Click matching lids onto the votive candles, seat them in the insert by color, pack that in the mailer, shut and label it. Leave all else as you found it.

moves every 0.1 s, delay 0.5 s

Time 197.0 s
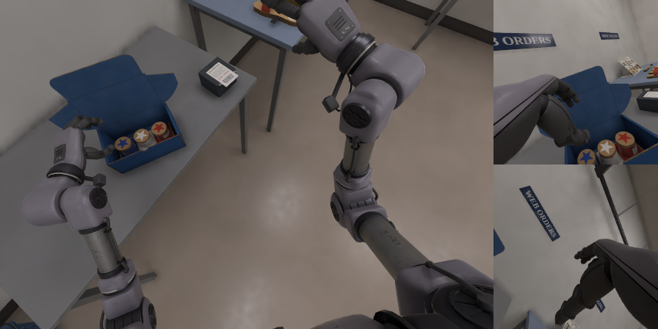C569 R518572351455548575444419518096t515488623i526605624m505606625r484606622l460602603e567638274 L401629321510575565535558427056t515489624i524418625m505417625r486417622l464417609e432648208

B541545529
B539542528
B533535523
B525527518
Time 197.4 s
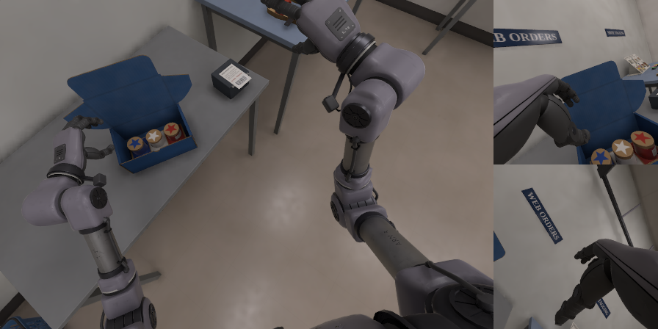C569 R518572351455548575444419518096t515488623i526605624m505606625r484606622l460602603e564638275 L401629321510575565535559427056t515489624i524418625m505418625r486417622l464417609e430648208

B514515510
hold
hold
hold
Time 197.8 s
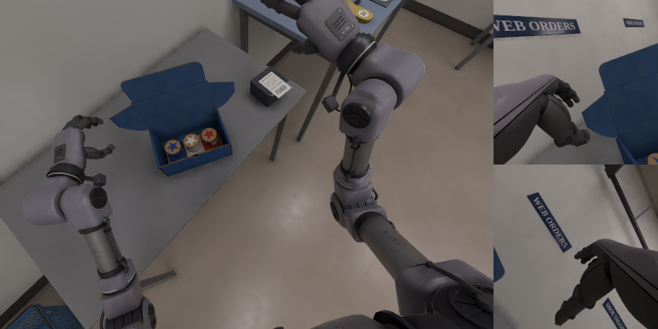C569 R518572351455548575444419518096t515488623i526605624m505606625r484606622l460602603e565638275 L401629321510575565535559427056t515489624i524418625m505418625r486417622l464417609e431648208

hold
hold
hold
hold
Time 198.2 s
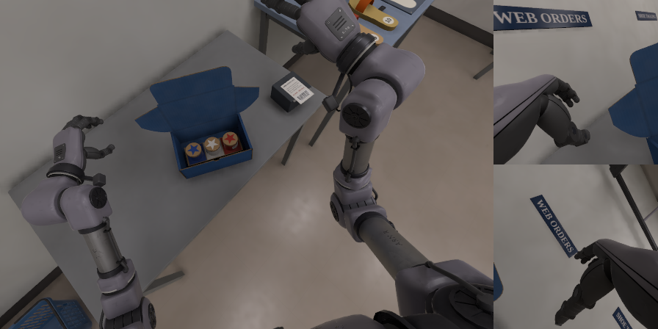C569 R518572351455548575444419518096t515488623i526605624m505606625r484606622l460602603e568638273 L401629321510575565534558427056t515489624i524418625m505418625r486417622l464417609e433648208

R498504505500498504500t500503501i500497501m500497500r500497500l500498501 L502496504504502500500
R495509511500495508500t500506501i499494501m500493500r501494500l501495502 L504491509508504501500
R492515516500492511500t500509501i499491501m500491500r501491500l501493503 L506487514512506502500
R490518520500490514500t500510500i499490500m500490500r501490500l501494503 L507484517515508502500
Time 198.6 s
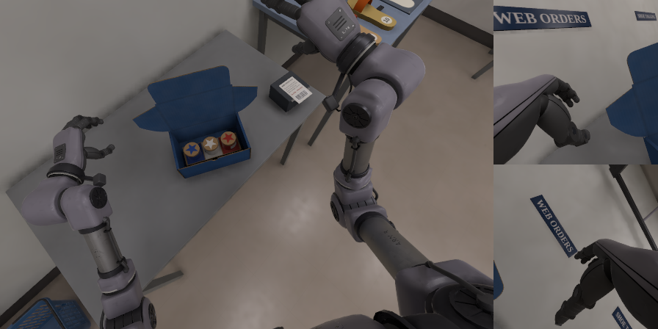C569 R518572351455548575444419518096t515488623i526605624m505606625r484606622l460602603e568638273 L401629321510575565535558427056t515489624i524418625m505418625r486417622l464417609e433648208

R485519522500490516500t500510500i499490500m500489500r501489500l501495503 L508482519516508502500
R480519522500490516500t500511500i499490500m500489500r501489500l502493503 L509480519517508502500
R473518521500490516500t500506500i499490500m500489500r501490500l502493502 L511478521517508501500
R467517519501490516500t500506500i500497500m500495500r500495500l502492501 L513476522516509501500
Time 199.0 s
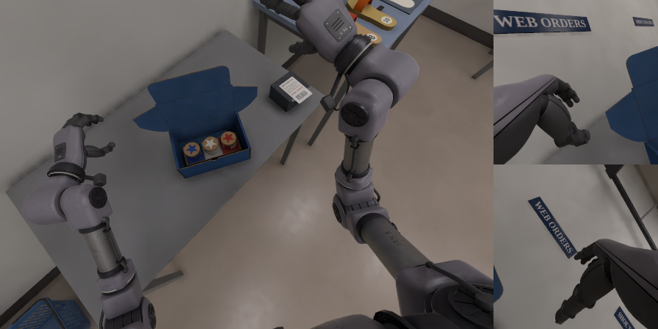C569 R516574353448545573449415515093t515493624i525600626m505601625r484601622l461598605e572639271 L402626323512571570531564430056t515489624i524418625m505418625r486417622l464417609e432648208

R461514515501490516500t500505500i500497500m500496500r500497500l501496500 L517474523516509502500
R456511511500489516500t500509500i500497500l501497500 L520471525517509502500
R453509507500489515500t499500500i500499500m500499500 L524469526517509502500
R454508504500490514500t500503500i500498500m500499500 L526468526516509502500
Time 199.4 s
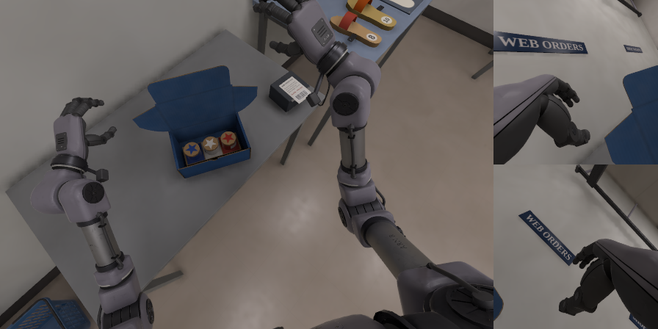C569 R508582362430531564466406509067t515506624i524587626m505588625r486587622l463590609e571639271 L406618332519553582522580443056t515489624i524418625m505418625r486417622l464417609e431646212

R464509501500492511500t500498500i500500499m500500499 L530468524516509502500
R478510499500494507500m500501500 L533471522516509502500
R490508498500496504500i500501500m500501500 L540474518517509502500
R496503499 L541481512516508502500
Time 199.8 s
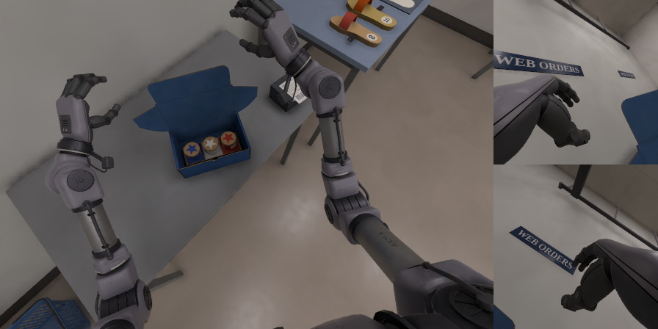C569 R492587367416513553488401505054t515513624i524582626m505582625r486583622l464584609e559638274 L414606342528534590514591461056t515489624i524418625m505418625r486417622l464417609e430643222

L532492507512507501500
L519503504508505501500
L509506502
L504504501502502501500
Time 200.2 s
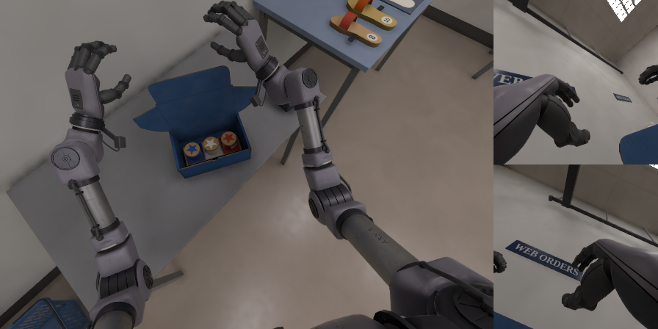C569 R478591368410501545502400505055t515512624i524582625m505583625r486583622l464583609e552636276 L427593352539514591507598482056t515489624i524418625m505418625r486417622l464417609e432638233

hold
hold
hold
hold
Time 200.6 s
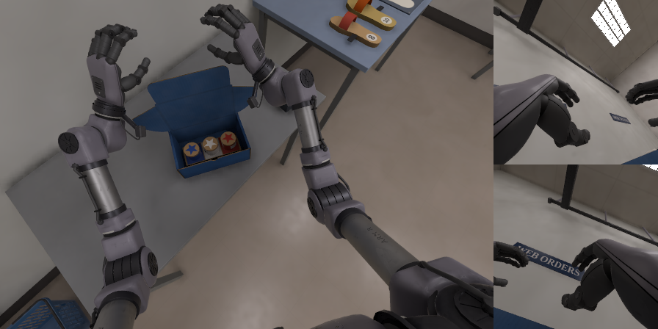C569 R478591368410500544502400505056t515511624i524582625m505583625r486583622l464583609e552636276 L438590355545500589505600497056t515489624i524418625m505418625r486417622l464417609e434636237

hold
L501500499
hold
hold
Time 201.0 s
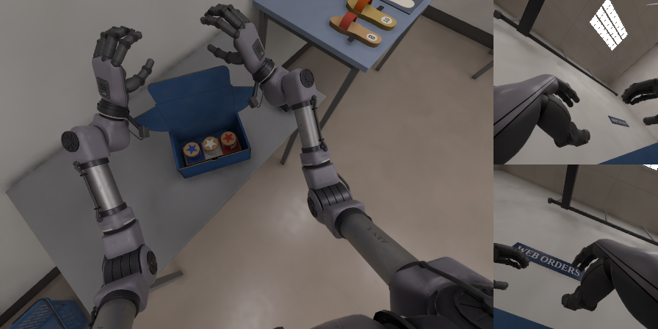C569 R478591368410500544502400505056t515511624i524582625m505583625r486583622l464583609e552636276 L439591355547500589504600498056t515489624i524418625m505418625r486417622l464417609e434635237

hold
R497507497
R495514495501500500500 L501501500
R495518492 L504508499
R497516491 L507515499500500499500
R500513490 L508517497
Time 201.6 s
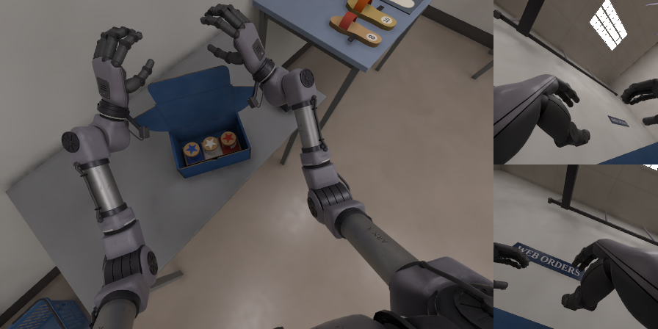C569 R478591368410500544502400505056t515511624i524582625m505583625r486583622l464583609e552636276 L439591355547500589504600498056t515489624i524418625m505418625r486417622l464417609e434636237

R503511489 L507515494
R504512488 L505513491
R504514488t500491500 L505513488
R504516487t500486500 L505514487
